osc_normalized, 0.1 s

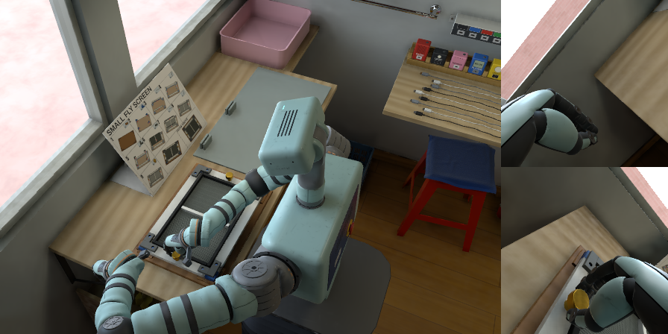R 405 69 60, 0 0 -100, 100 -6 0, 21, tips 12 22 104, 18 56 105, 3 56 104. L 518 252 126, 9 0 -100, -100 1 -9, 0, tips 12 -35 104, 18 -42 105, 4 -41 105. Base. Camera -140 699 1384, 28 -60 -75, -91 -42 0

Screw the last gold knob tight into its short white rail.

[0.000, 0.000, 0.000, 0.000, 0.000, 0.000, 0.84, 0.000, 0.000, 0.000, 0.000, 0.000, 0.000, 0.000, 0.000, 0.000, 0.000, 0.000, 0.000, 0.000, 0.000, 0.000, 1.00, 0.000, 0.000, 0.000, 0.000, 0.000, 0.000, 0.000, 0.000, 0.000, 0.000, 0.000, 0.000]
